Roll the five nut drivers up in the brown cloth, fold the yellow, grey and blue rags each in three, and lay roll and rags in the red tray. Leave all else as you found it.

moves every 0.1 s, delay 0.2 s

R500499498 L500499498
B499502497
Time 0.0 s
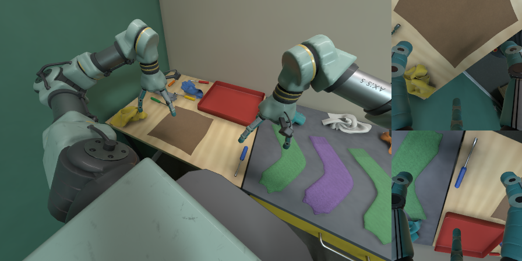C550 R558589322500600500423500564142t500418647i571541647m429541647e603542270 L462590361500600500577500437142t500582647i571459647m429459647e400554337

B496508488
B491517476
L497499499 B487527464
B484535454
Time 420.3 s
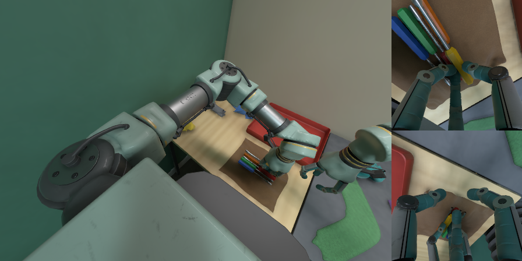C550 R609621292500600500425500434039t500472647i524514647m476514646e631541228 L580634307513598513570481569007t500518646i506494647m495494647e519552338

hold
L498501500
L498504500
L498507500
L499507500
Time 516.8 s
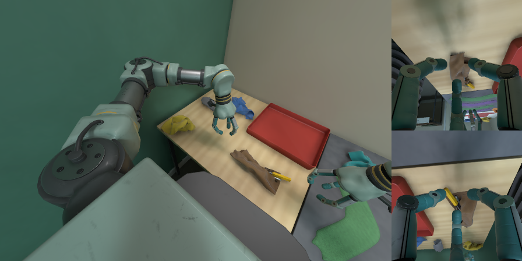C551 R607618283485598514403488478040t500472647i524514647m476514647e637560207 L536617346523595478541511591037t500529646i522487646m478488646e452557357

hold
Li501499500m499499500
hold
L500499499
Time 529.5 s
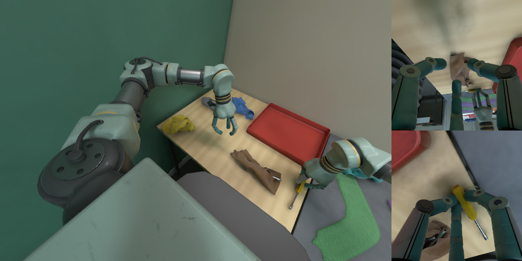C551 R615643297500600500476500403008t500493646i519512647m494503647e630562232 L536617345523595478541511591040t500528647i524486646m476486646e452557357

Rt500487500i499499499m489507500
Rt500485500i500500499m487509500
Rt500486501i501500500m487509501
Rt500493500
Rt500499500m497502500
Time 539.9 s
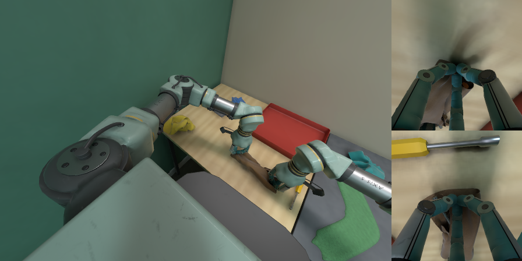C550 R587644295500600500402500479000t500493648i505505647m494505647e625574237 L551644335500600500494500600003t500508648i508495647m490495647e485569354

R499488499 L499488498
R499486498 L498487498
R498487498 L498488498
R498488498 L499489498
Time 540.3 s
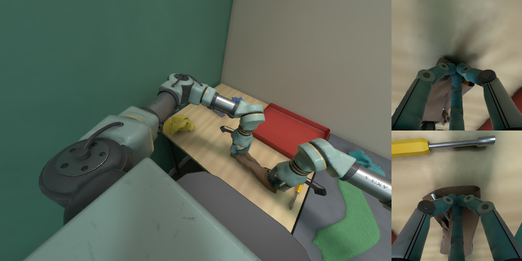C551 R586641294500600500402500479000t500493648i505505647m494505647e626572237 L551641334500600499494501600003t500508648i508495647m490495647e485568353

R499489499 L500490498
L500493499
hold
L499498499
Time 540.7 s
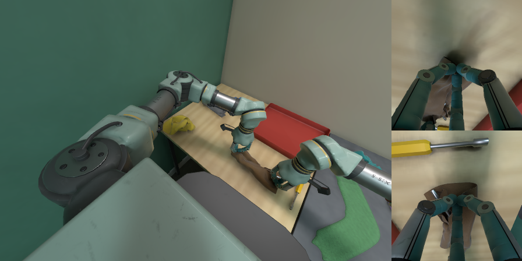C551 R586637294500600500402500479000t500493648i505505647m494505647e626570237 L551638334500600500494500600003t500508648i508495647m490495647e485566354

hold
hold
hold
hold
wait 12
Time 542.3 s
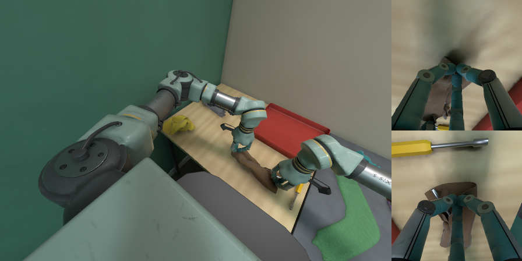C551 R586637294500600500402500479000t500493648i505505647m494505647e626570237 L551637334500600499494501600003t500508648i508495647m490495647e485565354

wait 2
R496500502502501501500 L496499502501500501500
R492501506503501502500 L493500506503500502500
R487503510504500504500 L488501510504499504500
R485503513504500505500 L485502512505500505500
R484503514505500505500 L483502514505500505500
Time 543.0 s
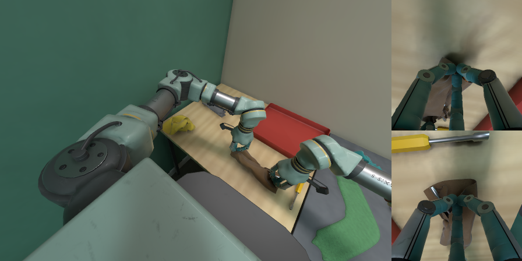C551 R584637296498600502402499479000t500493648i505505647m494505647e626571237 L549638335498600501494499600003t500508648i508495647m490495647e484565354

R484503515505500504500 L483501515505500504500
R483502514505500503500 L482501515505500503500
R482500515505500503500 L482500514505500503500
R482499515504500503500 L481500514504500503500
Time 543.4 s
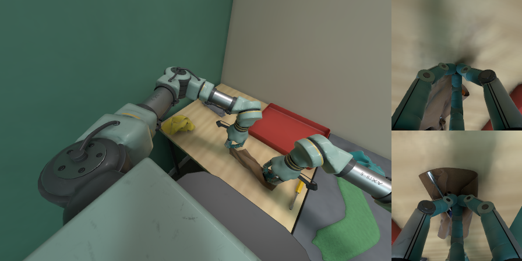C551 R579639301493599507402494479000t500493648i505505647m494505647e624575239 L544639340493599507494492600003t500508648i508495647m491495647e483563355

R482499515504500503500 L482499514504500503500
R482499515504500502500 L482499514504500502500
R483499514504500502500 L482499514504500502500i485509491
R483498515504500502500 L482499514504500502500
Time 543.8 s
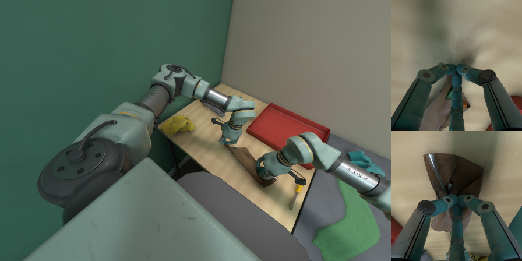C551 R572639307489599512403492479000t500493648i505505647m494505647e621578243 L537639346489599512494487599003t500508648i508495647m491495647e478561356

R483499515504500502500 L482499514504500503500
R482499515504500502500 L482499514504500503500
R483499514504500503500 L482499514504500502500
R483498514505500503500 L482499514504500502500
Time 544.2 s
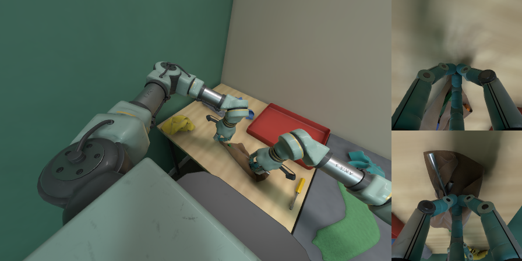C551 R566639313487598517403491478000t500493648i505505647m494504647e618580247 L531639351487598517495482598003t500508648i508495647m491495647e474560357

R483499514505500502500 L482499514504500502500
R482498515505500501500e490503512 L482499513505500502500
R483499515505500501500 L481499514505500502500e490495501
R483498514505501501500i487492492 L482499513505500501500e488495501
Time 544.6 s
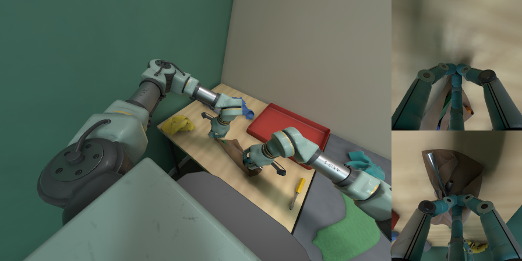C551 R560639318484596522403489477000t500494648i504503646m493504647e614583250 L524639357484596521495477597003t500508648i508495647m491495646e469558357

R483498514505501501500 L482498514505500501500
R483498514505501501500 L482498513506501501500
R483499514505500501500 L482498513506501501500
R483498514506500501500 L482498514506500501500
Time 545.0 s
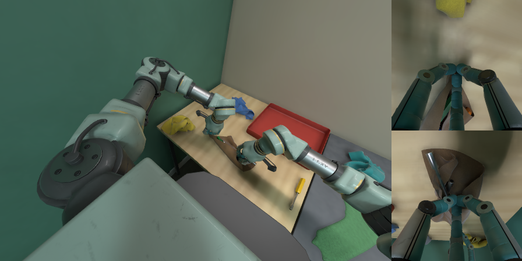C551 R553639324483595528403489478000t500493648i504503647m493504647e610584254 L518640362483595527496471596003t500508648i507495647m491495646e464557358

R483498514506500501500 L483498513505500501500
R486498512505500501500 L485498511504500501500
R489499509504500500500 L489498508503501500500
R494499504 L494498504502500500500
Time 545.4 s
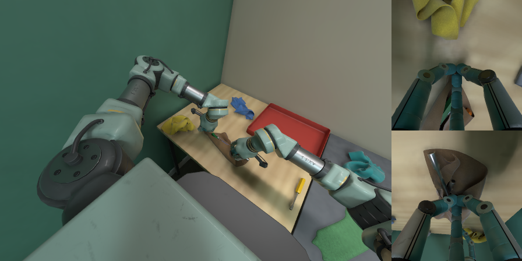C551 R547639330482592534403489477000t500493648i504503647m493504647e606586258 L511639368482592534497465594003t500508648i507495647m491495646e459556358

L497498501
hold
hold
hold
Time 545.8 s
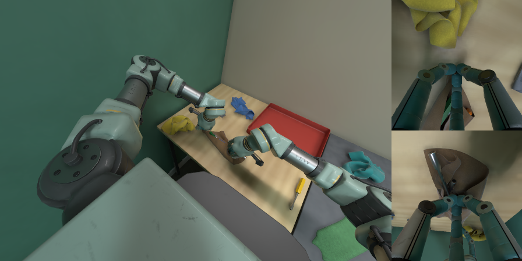C551 R545639332482591536403490477000t500493648i504503647m493504647e604587259 L509639370482592536497463593003t500508648i507495647m491495646e457555358

hold
hold
hold
hold
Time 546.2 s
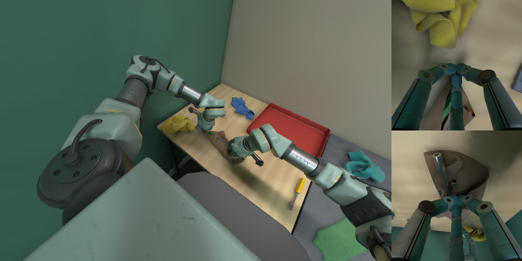C551 R545639332482591536403490477000t500493648i504503647m493504647e604587259 L509639370482592536497463593003t500508648i507495647m491495646e456555358

hold
hold
hold
hold
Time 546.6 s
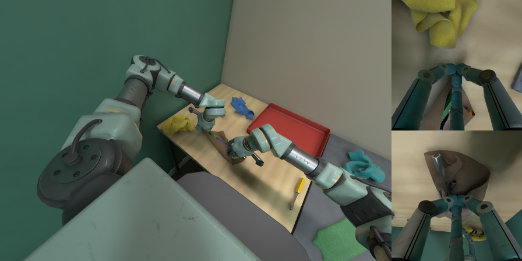C551 R545639332482591536403490477000t500493648i504503647m493504647e604587259 L509639370482592536497463593003t500508648i507495647m491495646e456555358

hold
hold
hold
hold
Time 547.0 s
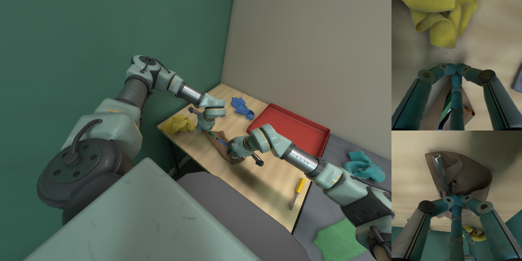C551 R545639332482591536403490477000t500493648i504503647m493504647e604587259 L509639370482592536497463593003t500508648i507495647m491495646e456555358

hold
hold
hold
hold
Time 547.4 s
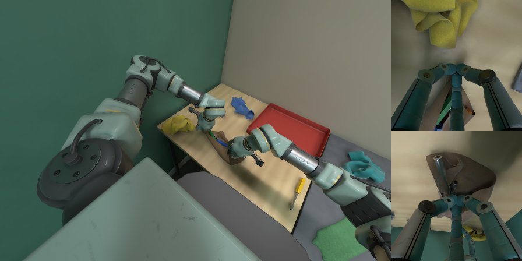C551 R545639332482591536403490477000t500493648i504503647m493504647e604587259 L509639370482592536497463593003t500508648i507495647m491495646e456555358

hold
hold
hold
hold
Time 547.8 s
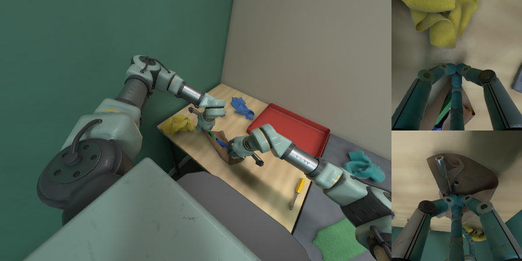C551 R545639332482591536403490477000t500493648i504503647m493504647e604587259 L509639370482592536497463593003t500508648i507495647m491495646e456555358

hold
hold
hold
hold
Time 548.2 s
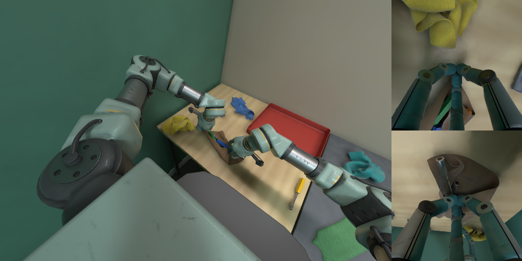C551 R545639332482591536403490477000t500493648i504503647m493504647e604587259 L509639370482592536497463593003t500508648i507495647m491495646e456555358

hold
hold
hold
hold
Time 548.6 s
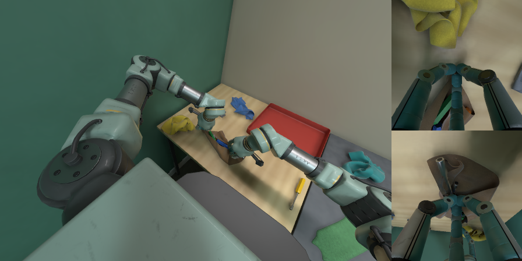C551 R545639332482591536403490477000t500493648i504503647m493504647e604587259 L509639370482592536497463593003t500508648i507495647m491495646e456555358

hold
hold
hold
hold
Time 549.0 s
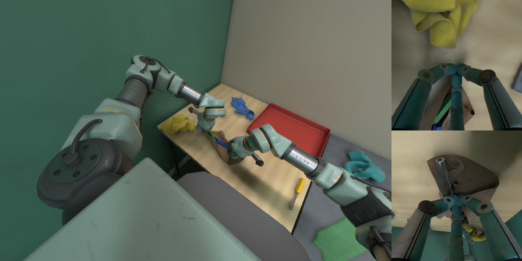C551 R545639332482591536403490477000t500493648i504503647m493504647e604587259 L509639370482592536497463593003t500508648i507495647m491495646e456555358

hold
hold
hold
hold
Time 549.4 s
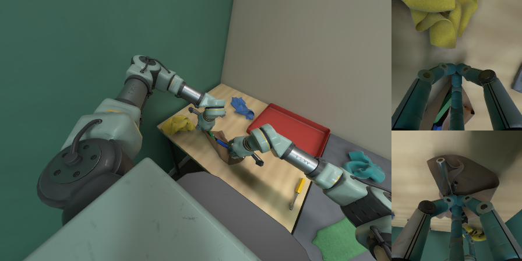C551 R545639332482591536403490477000t500493648i504503647m493504647e604587259 L509639370482592536497463593003t500508648i507495647m491495646e456555358

hold
hold
hold
hold
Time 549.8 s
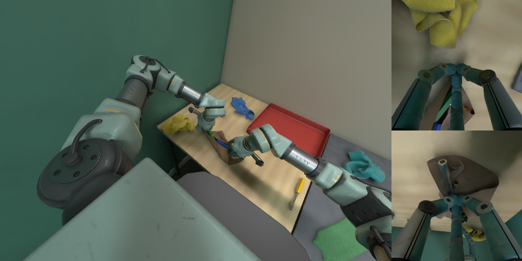C551 R545639332482591536403490477000t500493648i504503647m493504647e604587259 L509639370482592536497463593003t500508648i507495647m491495646e456555358

hold
hold
hold
hold
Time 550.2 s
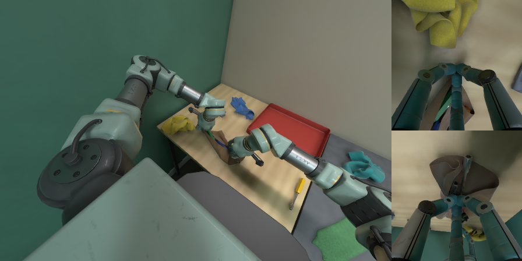C551 R545639332482591536403490477000t500493648i504503647m493504647e604587259 L509639370482592536497463593003t500508648i507495647m491495646e456555358

hold
hold
hold
hold
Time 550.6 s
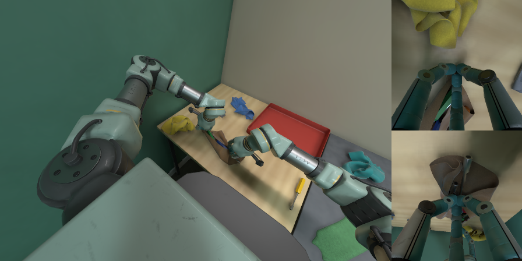C551 R545639332482591536403490477000t500493648i504503647m493504647e604587259 L509639370482592536497463593003t500508648i507495647m491495646e456555358

hold
hold
hold
hold
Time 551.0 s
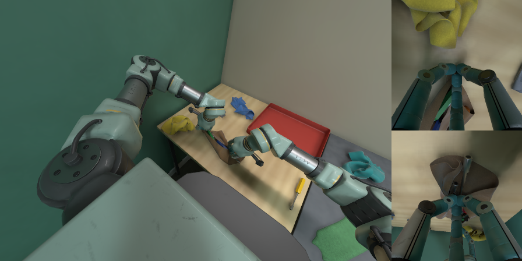C551 R545639332482591536403490477000t500493648i504503647m493504647e604587259 L509639370482592536497463593003t500508648i507495647m491495646e456555358

hold
hold
hold
hold
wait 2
